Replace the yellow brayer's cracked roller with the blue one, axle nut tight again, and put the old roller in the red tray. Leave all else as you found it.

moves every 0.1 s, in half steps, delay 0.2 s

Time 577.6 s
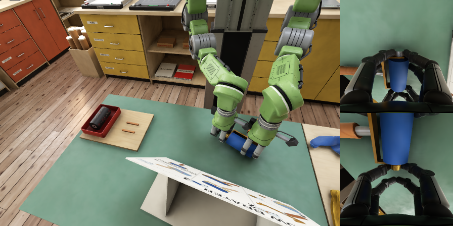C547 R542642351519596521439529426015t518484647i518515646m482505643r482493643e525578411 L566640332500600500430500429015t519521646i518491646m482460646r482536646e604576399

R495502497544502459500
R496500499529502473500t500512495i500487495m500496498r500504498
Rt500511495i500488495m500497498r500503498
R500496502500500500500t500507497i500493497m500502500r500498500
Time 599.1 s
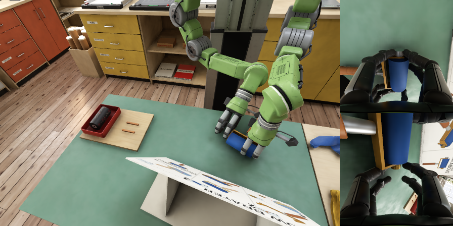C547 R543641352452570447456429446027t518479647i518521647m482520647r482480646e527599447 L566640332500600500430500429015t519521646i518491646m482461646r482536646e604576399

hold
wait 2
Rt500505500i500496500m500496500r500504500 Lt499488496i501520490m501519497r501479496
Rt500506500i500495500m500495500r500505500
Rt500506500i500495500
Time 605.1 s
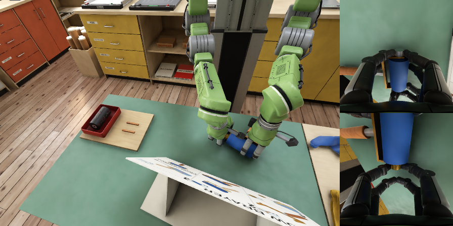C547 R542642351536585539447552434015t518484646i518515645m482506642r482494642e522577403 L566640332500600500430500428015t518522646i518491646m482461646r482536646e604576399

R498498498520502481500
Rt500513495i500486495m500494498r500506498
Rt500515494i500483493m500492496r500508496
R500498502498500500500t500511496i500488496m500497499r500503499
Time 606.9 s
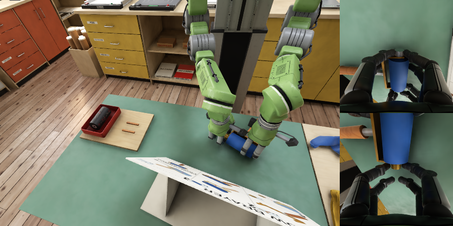C547 R542641351511599512436516425027t518479646i518521646m482515644r482485644e527584421 L566640332500600500430500429015t518522646i518491646m482461646r482536646e604576399

R509504512424498572500t500501500
R509506512422500573500
R508504508437498557500
R507502503467498528500m500501500
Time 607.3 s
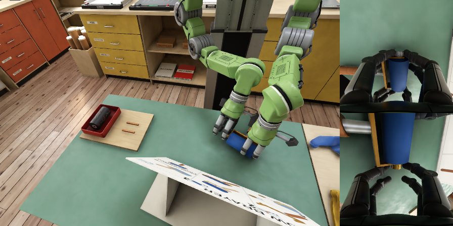C547 R542641352460582459448443437026t518479647i518521646m482520646r482480646e528596444 L566640332500600500430500429015t518522646i518491646m482461646r482536646e604576399

hold
Re498512502
hold
hold
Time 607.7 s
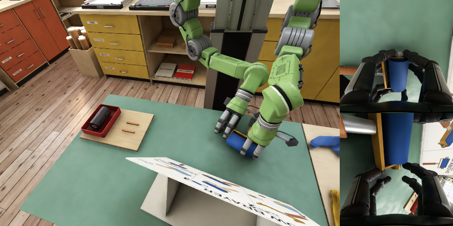C547 R543641352451570448456429445026t518479647i518521646m482521646r482479646e527598447 L566640332500600500430500429015t518522646i518491646m482461646r482536646e604576399

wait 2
Rt500503500i500498500m500498500r500502500
Rt500505500i500496500m500496500r500504500
Rt500505500i500496500
Rt500505500i500495500m500496500r500504500
Rt501500500i500495500m500496500r500504500
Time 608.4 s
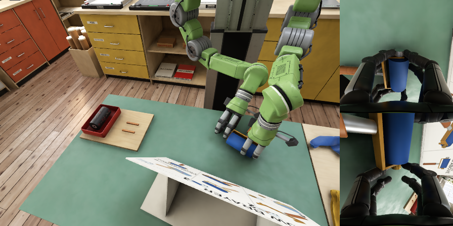C547 R543641352451570448456429445020t518483647i518519647m482518646r482482646e527599447 L566640332500600500430500429015t518522646i518491646m482461646r482536646e604576399

R500498500505500495500t500502499i500497499m500498499r500502499
R495496497532500470500t500507497i500491496m500493497r500507497
R492496494563500445500t500512496i500485494m500487495r500512495
R492494492577500432500t500513495i500481493m500485494r500515494 Lt501487496i499519491m499519497r499479496
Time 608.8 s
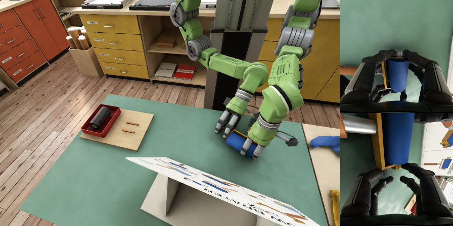C547 R543641352458579455450439439018t518484646i518517646m482514645r482486645e528597445 L566640332500600500430500429015t518522646i518491646m482461646r482536646e604576399

R492494490578500427500t500513495i500481493m500488495r500512495
R489496488576500428500t500514494i500479492m500491496r500509496e484444366
R489496488573500430500i500481492e471452359
R490498490565500440500e464450367
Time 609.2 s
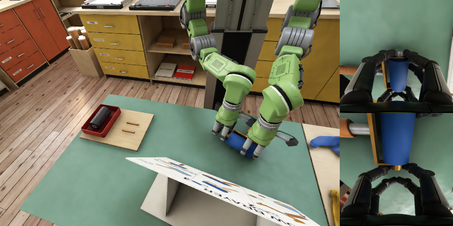C547 R542642351507599508436510424013t518486646i518515646m482506642r482494642e528587423 L566640332500600500430500429015t519522646i518491646m482461646r482536646e604576399

R492498492553500451500i500483493m500492497r500508497
R494500493548502457500e463450389
R495500497537502465500
R498496498518502482500t500513495i500484494m500493497r500507497
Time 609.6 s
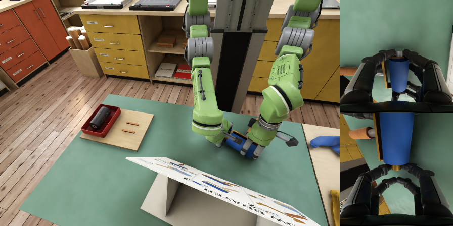C547 R542642351543577547451563440013t518486646i518515646m482506643r482494643e520576396 L566640331500600500430500428015t519522646i518491646m482461646r482536646e604576399

Rt500512495m500494497r500506497
Ri500485494
Rt500511496i500486495m500495498r500505498
Rm500496498r500504498
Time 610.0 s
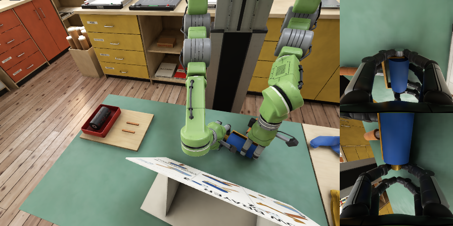C547 R541642350549569553457572446014t518486646i518515646m482506643r482494643e518574391 L566640331500600500430500428015t519522646i518491646m482461646r482537646e604576399

Rt500506498i500492498m500498499r500502499
Rt500501500i500499500m500499500r500501500
R500498502490500508500t500499500i500501500m500501500r500499500
R503496503473500525500t500499499i500501499m500501500r500499500
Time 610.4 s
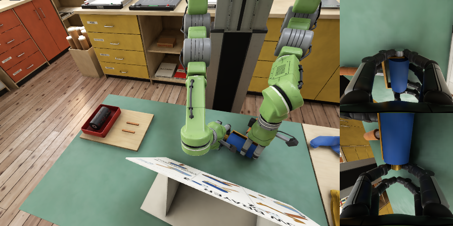C547 R541642350549569553457572446015t518485647i518516647m482507643r482494643e518574391 L566640331500600500430500428015t519522646i518491646m482461646r482537646e604576399

R506492509459500538500t500498499i500501499m500502500r500498500
R507492511454500543500t500498499i500502499m500503500r500497500
R509496512448500551500t500495499i500504499m500508501r500491501e535534609
R511498512439500559500t500496500i500505500m500510502r500490502e533534622
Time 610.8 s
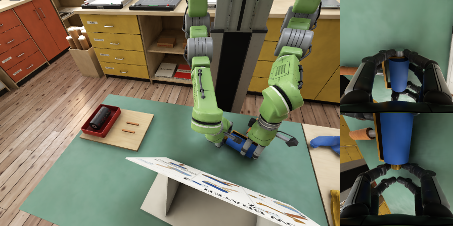C547 R542641351529591531442542430020t518482646i518519646m482509643r482492643e524581409 L566640332500600500430500428015t519522646i518491646m482461646r482537647e604576399

R510498510430498565500i500503500m500509502r500490502
R509502514425498570500i500500501m500507502r500493502
R509504512422500573500
R507508513422500573500r500498501
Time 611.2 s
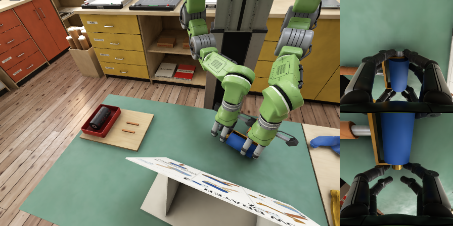C547 R542641352483597482438475426028t518479646i518522646m482519645r482481645e529591436 L566640332500600500430500429015t519522646i518491646m482461646r482536647e604576399

R508504508442498552500
R505502503474498522500
hold
Lt499487495i500518492m500518497r500478495
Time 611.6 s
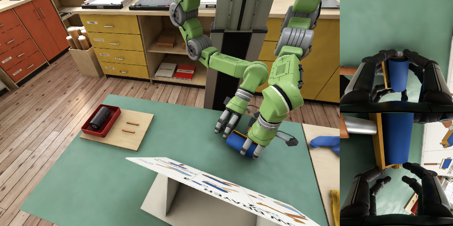C547 R543641352451570448456429446027t518478646i518521647m482521646r482479646e527598447 L566640332500600500430500429015t519522646i518491646m482461646r482536647e604576399

Rt500501500i500498499
Rt500505500i500494499m500496500r500504500
Ri500495500
Rt500505500i500496500r500504500
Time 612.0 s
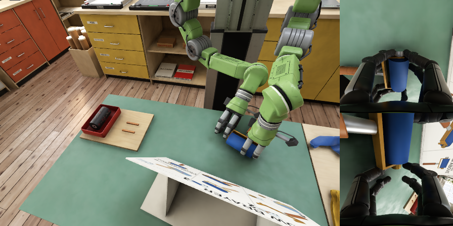C547 R543641352451570448456428446024t518480646i518520646m482520646r482480646e527598447 L566640332500600500430500429015t518522646i518491646m482461646r482536646e604576399

Rt501500500i500501500m500496500r500504500
Rt500501500i500498499m500499500r500501500
R500500502502500500500t500506497i500490496m500492497r500508497
R498498498524500478500t500512495i500482493m500486494r500514494
R493496495555500451500t500514494i500479491m500483492r500517492
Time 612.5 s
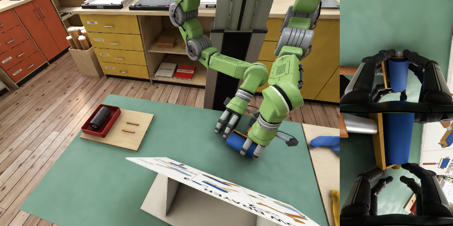C547 R543641352451570448456429445019t519483646i518518646m482515646r482485646e527598447 L566640332500600500430500429015t518522646i518491646m482461646r482536646e604576399

R492492492573500432500i500480492m500488495r500512495
R492494490578500427500
R491494488576500430500i500481493
R491496488573500432500
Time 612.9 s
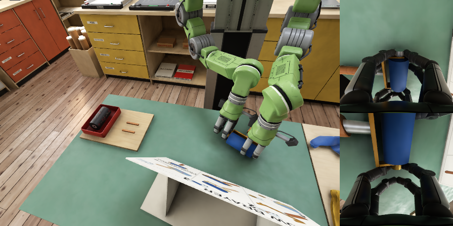C547 R542642352490599490436486424015t519485646i518516645m482506642r482494642e529590432 L566640332500600500430500429015t518522646i518491646m482461646r482536646e604576399

R492498490565500440500
R492498492556500449500
R494500493547502455500
R495500495542502460500
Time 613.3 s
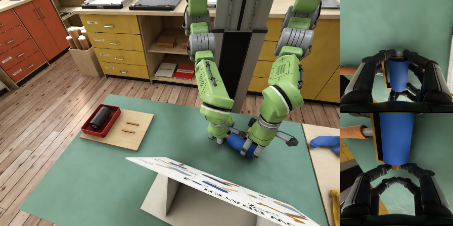C547 R542642351533587537445549433015t518484646i518515645m482506642r482494642e523575404 L566640332500600500430500429015t518522646i518491646m482461646r482536646e604576399

R498498498527500475500
R498496500508500492500
hold
Rt500513495i500484494m500494498r500506498
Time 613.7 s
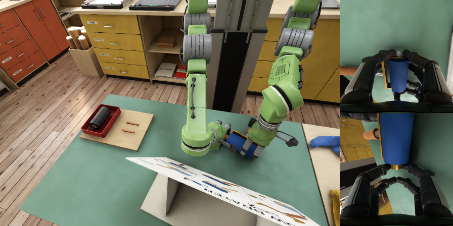C547 R541642350549569553457572446015t518484646i518515646m482506642r482494642e518570389 L566640331500600500430500428015t518521646i518491646m482461646r482536646e604576399

Rt500512496i500486495m500496499r500504499e500522502
R500498500t500508498i500491498m500499500r500501500
Rt500503499i500496499
R500498500498500502500t500500499i500500499m500500499r500500499
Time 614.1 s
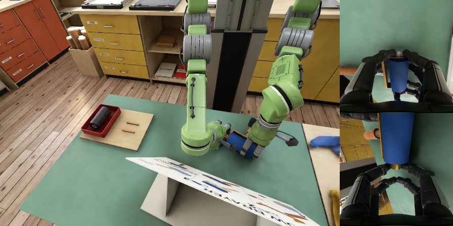C547 R541642350549570553457572445016t519484647i518516646m482506643r482494643e518571390 L566640332500600500430500428015t518522646i518491646m482461646r482536646e604576399

R502496502483500516500t500499499i500500499m500501499r500499499
R506496507466500530500t500498499i500501499m500502499r500498499
R507494511457500538500t500498500i500502500m500502500r500498500
R508494510451500546500t500498500i500503500m500503501r500497501
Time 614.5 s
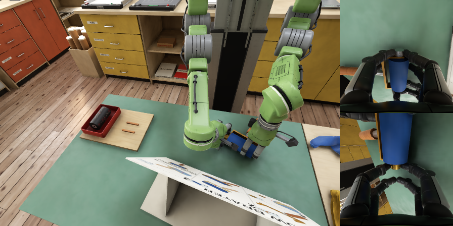C547 R541642350540581543449559437020t518481646i518517646m482508642r482492642e521574399 L566640331500600500430500428015t518521646i518491646m482461646r482536646e604576399

R509496512442500554500
R511498512436500561500m500505501r500495501
R511498512429500567500m500505501r500495501
R509500512424500570500m500507502r500493502
